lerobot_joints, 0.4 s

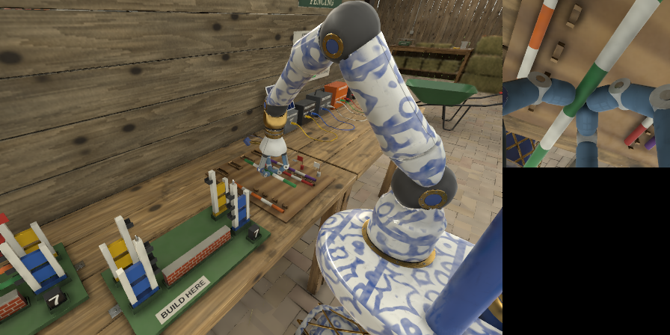R joints -32 32 -45 113 31 47 61, 480 -24 938, 1 0 -100, -2 -100 0, 8, tips 0 -18 133, 7 5 133, -7 5 133. Torso joints 553. Base. Camera 38 543 1407, 59 -61 -53, -72 -69 0
{"j1.pos": -32.3, "j2.pos": 31.8, "j3.pos": -44.6, "j4.pos": 113.1, "j5.pos": 31.0, "j6.pos": 46.8, "j7.pos": 61.4, "grip.pos": 5, "thumb_x.pos": 0.0, "thumb_y.pos": -18.4, "thumb_z.pos": 133.2, "index_x.pos": 6.9, "index_y.pos": 5.1, "index_z.pos": 132.6, "middle_x.pos": -6.8, "middle_y.pos": 4.7, "middle_z.pos": 132.7, "t1.pos": 552.8, "forward.pos": 0.0, "left.pos": 0.0, "turn_left.pos": 0.0}

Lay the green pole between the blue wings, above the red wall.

{"j1.pos": -43.5, "j2.pos": 19.2, "j3.pos": -47.4, "j4.pos": 114.9, "j5.pos": 17.7, "j6.pos": 53.1, "j7.pos": 61.4, "grip.pos": 0, "thumb_x.pos": 0.0, "thumb_y.pos": -13.5, "thumb_z.pos": 130.6, "index_x.pos": 3.0, "index_y.pos": 2.0, "index_z.pos": 129.4, "middle_x.pos": -2.6, "middle_y.pos": 1.7, "middle_z.pos": 129.7, "t1.pos": 552.7, "forward.pos": 0.0, "left.pos": 0.2, "turn_left.pos": 0.0}
